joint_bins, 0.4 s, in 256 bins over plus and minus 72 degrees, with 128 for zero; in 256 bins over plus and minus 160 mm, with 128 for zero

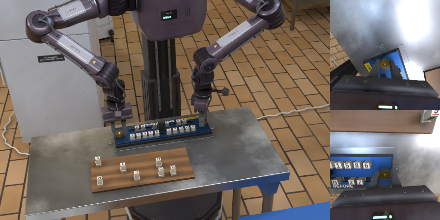R joints 75 79 -116 124 -56 -24 -47, 278 -311 38, 0 0 -100, -8 -100 0, 29. L joints 84 12 -120 105 -61 -13 54, 334 19 38, 0 0 -100, 80 -60 0, 29. Torso joints 878. Base. Camera 1735 -615 1118, -79 27 -55, 35 94 -4

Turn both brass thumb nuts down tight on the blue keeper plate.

123 129 134 128 127 128 206 0 139 121 116 130 141 135 53 0 127 128 128 128
